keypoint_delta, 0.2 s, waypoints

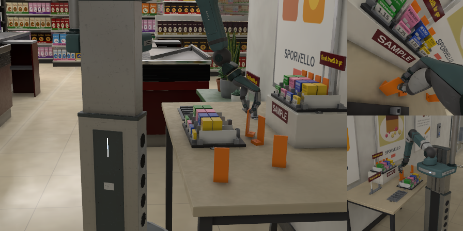R 306 396 1710, 0 99 -13, 95 -4 -31, 2, tips 15 36 125, 21 53 126, 4 53 126. Base. Camera 1348, 0 24 97, 100 -1 0

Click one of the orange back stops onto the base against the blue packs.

R500462500505500498496500501t501507498i500495498m500497499 B500500500
